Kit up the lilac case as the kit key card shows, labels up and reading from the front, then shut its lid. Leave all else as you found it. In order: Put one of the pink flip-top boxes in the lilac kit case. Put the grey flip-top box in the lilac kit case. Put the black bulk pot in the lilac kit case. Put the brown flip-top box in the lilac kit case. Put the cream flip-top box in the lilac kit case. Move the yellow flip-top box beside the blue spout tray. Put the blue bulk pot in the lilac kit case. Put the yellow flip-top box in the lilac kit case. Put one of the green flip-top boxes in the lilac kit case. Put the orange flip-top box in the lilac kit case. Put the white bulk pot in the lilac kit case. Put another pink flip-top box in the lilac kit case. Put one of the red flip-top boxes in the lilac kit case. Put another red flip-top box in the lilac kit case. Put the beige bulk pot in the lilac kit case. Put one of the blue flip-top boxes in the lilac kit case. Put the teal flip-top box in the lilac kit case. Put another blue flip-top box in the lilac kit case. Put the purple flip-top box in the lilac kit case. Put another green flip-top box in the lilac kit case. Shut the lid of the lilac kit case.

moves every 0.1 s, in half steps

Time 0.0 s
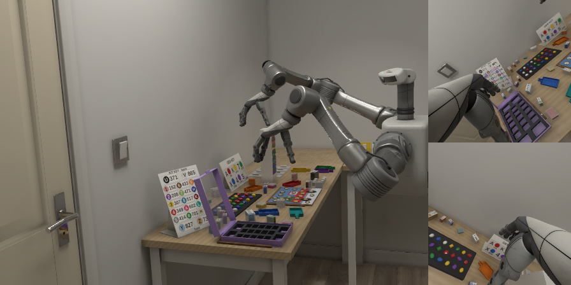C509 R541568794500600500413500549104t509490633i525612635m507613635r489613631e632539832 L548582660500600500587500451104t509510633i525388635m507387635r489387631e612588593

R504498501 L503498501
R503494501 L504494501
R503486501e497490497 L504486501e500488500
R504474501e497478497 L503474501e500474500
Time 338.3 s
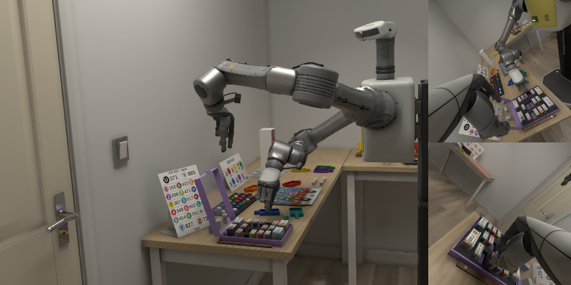C509 R541631680484598487459482411005t516535634i517566636m507547580r489543571e594593787 L507565639500600501471501404029t514480634i517418636m507453580r489457571e565517563

R477502598471514470500t498490500i499510500
R479506604467516469500
R481506597467516471500
R486506585473516475500
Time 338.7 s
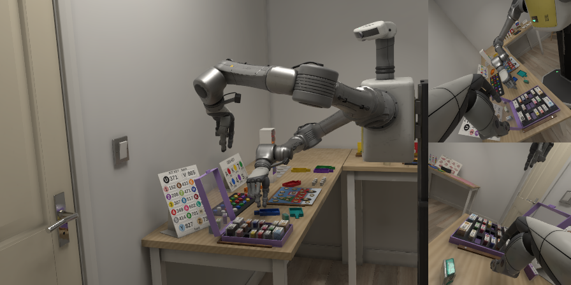C509 R537633698501595468446474420017t515527634i516573636m507547580r489543571e603588804 L507565639499600501471500404029t514480634i517418636m507453580r489457571e565517563

R491504568479514480500
R497502543487508487500
R499500517
hold
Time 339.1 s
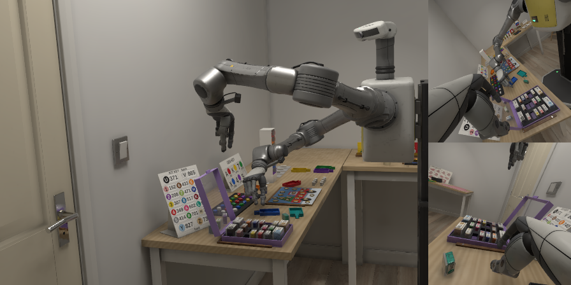C509 R536633707508590458438471427018t515527634i516574636m507547580r489543571e607585810 L507565639499600501471500404029t514480634i517418636m507453580r489457571e565517563

hold
R504498501500500500500
hold
B498502500
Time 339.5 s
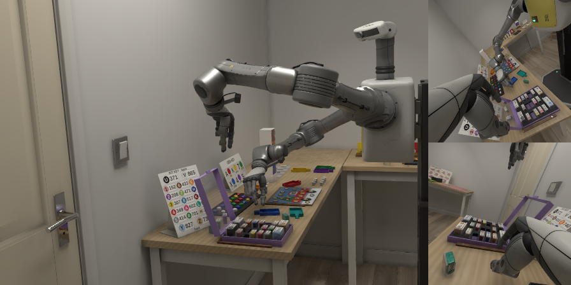C509 R536633707508590458438471427018t515527634i516574636m507547580r489543571e607585810 L507565639500600501471500404029t514480634i517418636m507453580r489457571e565517563

B491509500
B481521499
B472531498
B465538498
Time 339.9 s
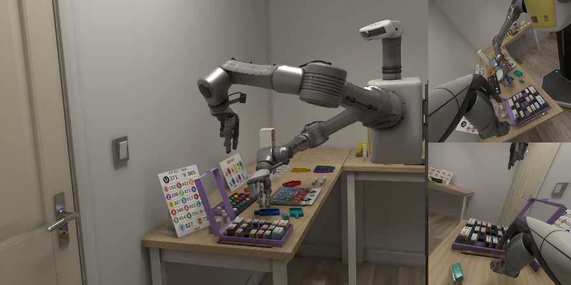C509 R540633699508590457438471427018t515527634i516574636m507547580r489543571e612585801 L510565631500600500471500404029t514480634i517418636m507453580r489457571e569517553

B463540498
B466537498
B474528499
B484517499
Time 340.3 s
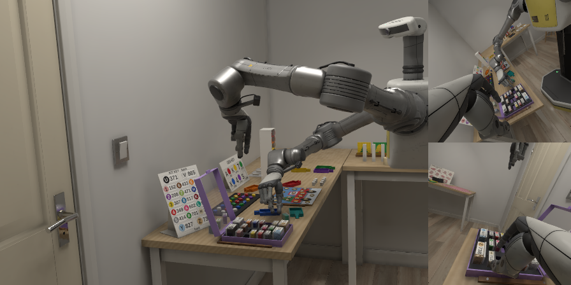C509 R548633676508591458438472427018t515527634i516574636m507547580r489543571e620585781 L519565609499600501471501404029t514480634i517418636m507453580r489457571e575517534

hold
hold
hold
hold
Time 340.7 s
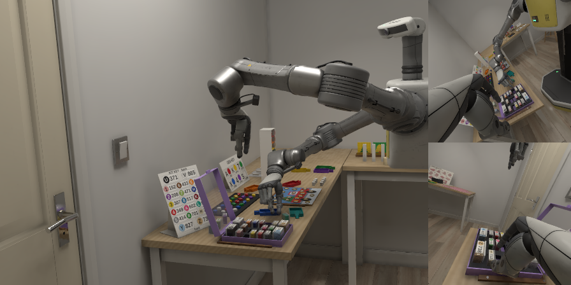C509 R548633678508590458437471428018t515527634i516574636m507547580r489543571e621585780 L518565611500600500470500405029t514480634i517418636m507453580r489457571e576517533

hold
hold
hold
hold
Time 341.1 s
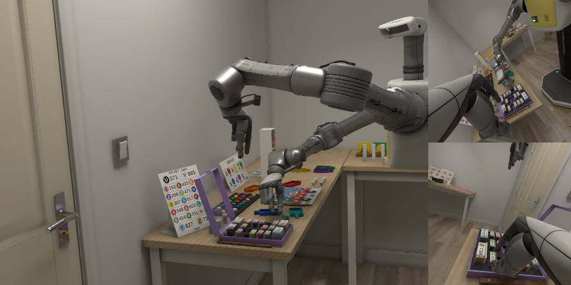C509 R548633677508590458437472427018t515527634i516574636m507547580r489543571e621585779 L519565609499600501470501404029t514480634i517418636m507453580r489457571e576517532

hold
hold
R496494512496504489500
R485492526490510476500
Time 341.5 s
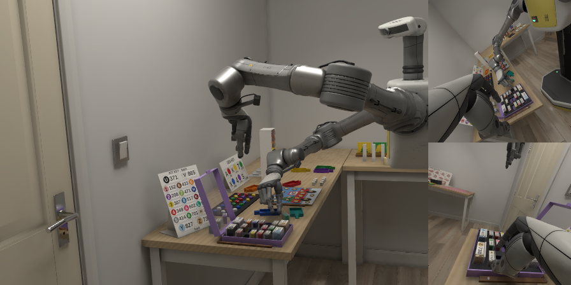C509 R548633678510590457436473428018t515527634i516574636m507547580r489543571e620584780 L519565609499600501470500404029t514480634i517418636m507453580r489457571e576517532

R480492540485516467500
R483494550482520464500
R490496558481524462500
R501502561484530465500
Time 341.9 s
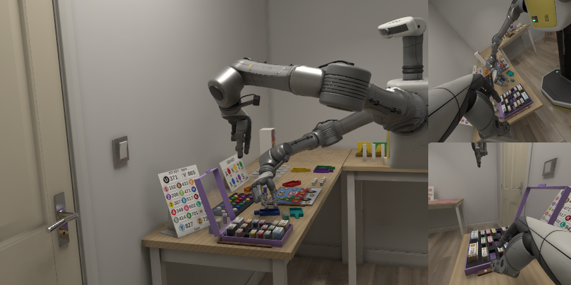C509 R545631689526577441418485444018t515527634i516574636m507547580r489543571e622582782 L518565610500600501470500404029t514480634i517418636m507453580r489457571e576517532

R519508563493536471500
R534512565501540477500
R546514556510536486500
R552516544516530492500
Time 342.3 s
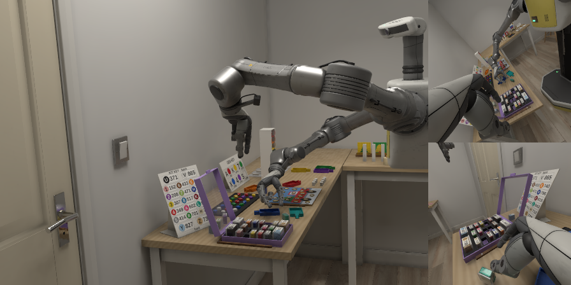C509 R550634700521574437406498466018t515527634i516574636m507547580r489543571e633579792 L519565610499600501470500404029t514480634i517418636m507453580r489457571e576517532

R545518527515522495500
R533518517512514498500
R518512509508506499500
hold
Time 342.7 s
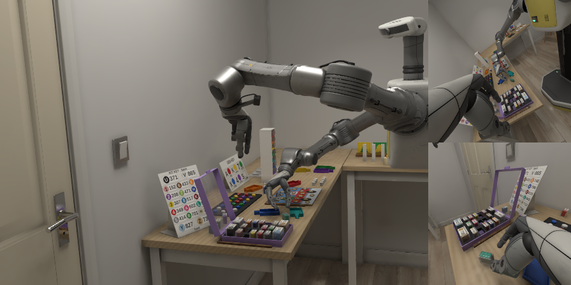C509 R557638705516580442403503477018t515527634i516574636m507547580r489543571e643583794 L519565609500600501470500404029t514480634i517418636m507453580r489457571e576517532

R502500499500500500500
hold
R504500499
R507510489500498500500
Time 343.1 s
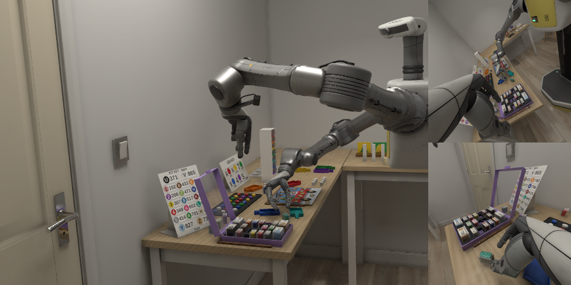C509 R557638705516580442403503477018t515527634i516574636m507547580r489543571e643584794 L519565610500600501470500404029t514480634i517418636m507453580r489457571e576517532

R511522477e491518486
R513528470e494526483
R511526469
R509520476
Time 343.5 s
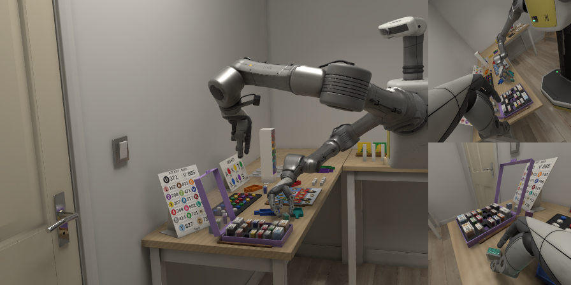C509 R559644698517580442403503476018t515527634i516574636m507547580r489543571e642589791 L519565609500600501470500404029t514480634i517418636m507453580r489457571e576517532

R508512485
R506504492
R504500499
hold
hold
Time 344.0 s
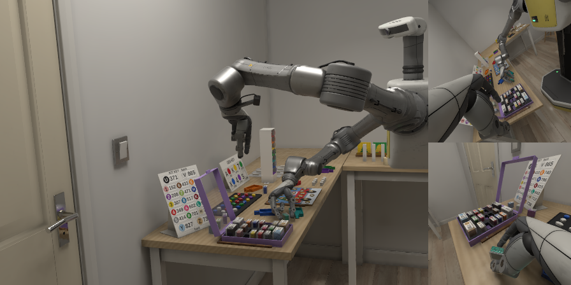C509 R560645697517580442403503476018t515527634i516574636m507547580r489543571e643592790 L519565610500600501470500404029t514480634i517418636m507453580r489457571e576517532

Rt501504500i500497500
Rt501507500i500493500
hold
Rt501505500i501493500
Rt501505500i501495500
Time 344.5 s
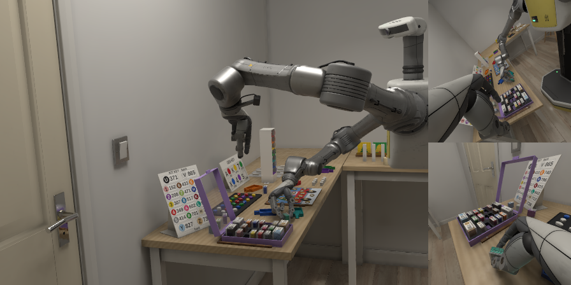C509 R560645697517580442403503476008t516533635i517567636m507547580r489543571e643592790 L519565609500600501470500404029t514480634i517418636m507453580r489457571e576517532

Rt500501499i500497499
Rt501506498i501493497m500500499r500500499
Rt501510497i502489496m500500496r500500497
Rt501514496i502487496
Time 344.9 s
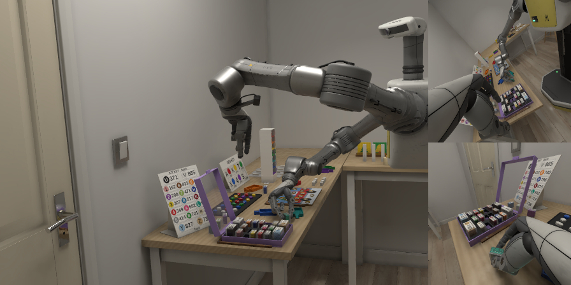C509 R560645697517580442403503476007t516533634i517565635m507547579r489543570e643592790 L519565609500600501470500404029t514480634i517418636m507453580r489457571e576517532

R502490499t501514496r500500497
R502480499t501513496m500500497r500500497
R503470501t501513496m500500497r500500497
R503464501t501513496m500500497r500500497
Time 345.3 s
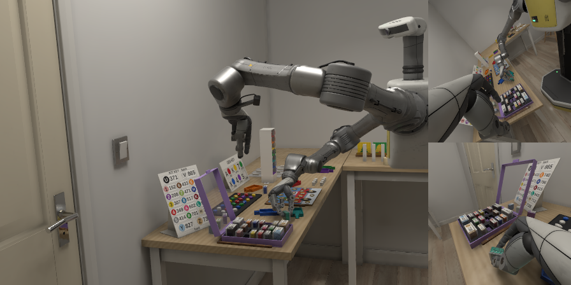C509 R559642697517580442403503477006t516535634i517565636m507547575r489543566e642590790 L519565609500600501470500404029t514480634i517418636m507453580r489457571e576517532

R503474501t501512497m500500497r500501497
Rt501512497m500500497r500501497
hold
Rt501513496m500500497r500501498
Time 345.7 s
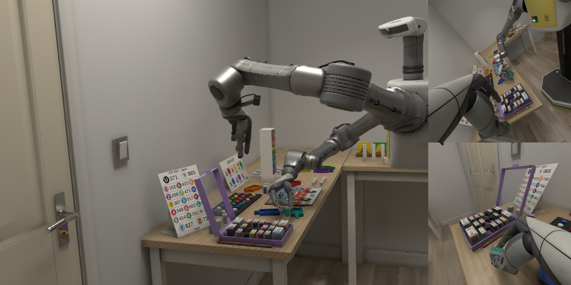C509 R559639697517580442403503476006t516534634i517565636m507547571r489544562e642589791 L519565609500600501470500404029t514480634i517418636m507453580r489457571e576517532

R504498501501498502500
R513492502504488505500
R523484505508476510500t501512496m500501498r500501499
R528482508513466515500
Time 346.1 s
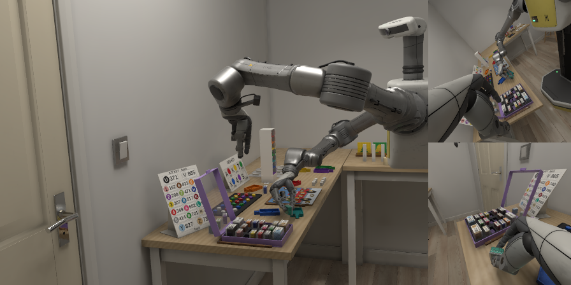C509 R563637698519583448406499465006t516534634i517565636m507548568r489546561e641584793 L519565610500600501470500404029t514480634i517418636m507453580r489457571e576517532

R534486508516456518500
R535490510518452522500
R533490510516450524500
R530490509517450526500
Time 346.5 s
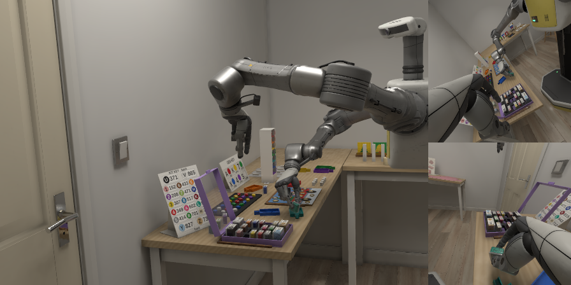C509 R569636700519592466425491435006t516534634i517565636m507549568r489546561e636570797 L519565609500600501470500404029t514480634i517418636m507453580r489457571e576517532

R528490508516450529500
R525494505516450529500
R522494503514450531500
R518496503513452534500
